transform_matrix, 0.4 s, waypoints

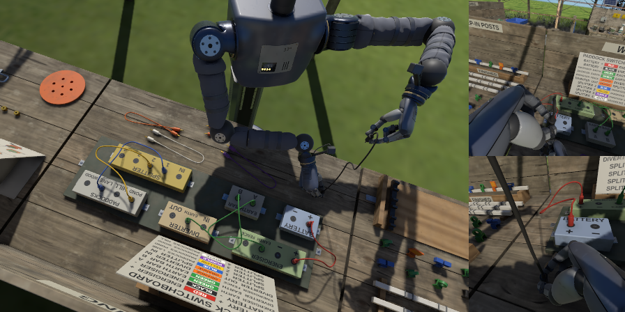R 503 170 38, 33 59 -73, 86 -50 -1, 0, tips 15 36 124, 17 59 125, 6 44 71, -10 40 62, -21 39 57. L 455 201 399, 0 -67 -74, -100 0 0, 2, tips 16 -36 124, 16 -60 126, 7 -45 63, -10 -43 56, -22 -42 51. Base. Camera 765 -330 1081, -41 16 -90, 19 98 9
right matrix: 0.376 0.864 0.334 0.503 0.627 -0.503 0.595 0.170 0.682 -0.014 -0.731 0.038; gripper: 0.000; thumb: 0.015 0.036 0.124; index: 0.017 0.059 0.125; middle: 0.006 0.044 0.071; ring: -0.010 0.040 0.062; little: -0.021 0.039 0.057
left matrix: 0.001 -1.000 0.002 0.455 -0.744 -0.002 -0.669 0.201 0.669 -0.001 -0.744 0.399; gripper: 0.002; thumb: 0.016 -0.036 0.124; index: 0.016 -0.060 0.126; middle: 0.007 -0.045 0.063; ring: -0.010 -0.043 0.056; little: -0.022 -0.042 0.051
base: 0.000 0.000 0.000

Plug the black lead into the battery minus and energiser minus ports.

right matrix: 0.376 0.864 0.334 0.503 0.627 -0.503 0.595 0.171 0.683 -0.014 -0.731 0.057; thumb: 0.017 0.058 0.116; index: 0.020 0.038 0.117; middle: 0.006 0.044 0.067; ring: -0.010 0.041 0.058; little: -0.021 0.040 0.054
left matrix: 0.001 -1.000 0.002 0.455 -0.743 -0.002 -0.669 0.201 0.669 -0.001 -0.743 0.399; gripper: 0.000; thumb: 0.017 -0.047 0.121; index: 0.018 -0.048 0.122; middle: 0.006 -0.045 0.063; little: -0.021 -0.041 0.052
